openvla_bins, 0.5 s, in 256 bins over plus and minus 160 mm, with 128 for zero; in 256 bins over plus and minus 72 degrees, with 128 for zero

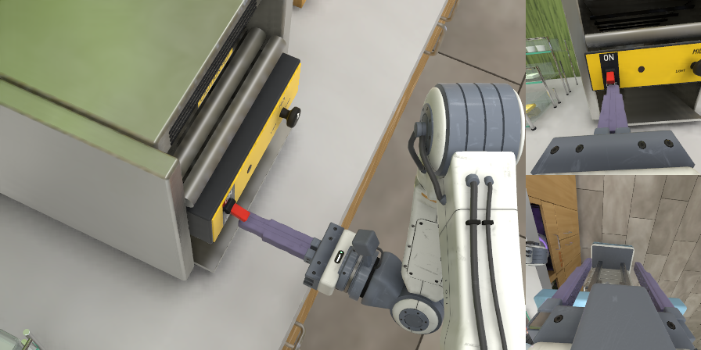R 475 152 829, -3 45 89, 90 40 -17, 80. L -18 62 1028, -90 -40 17, 44 -80 42, 0. Camera 1948, 3 -45 -89

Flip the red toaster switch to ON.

128 128 128 128 128 128 255 128 125 122 128 128 128 1
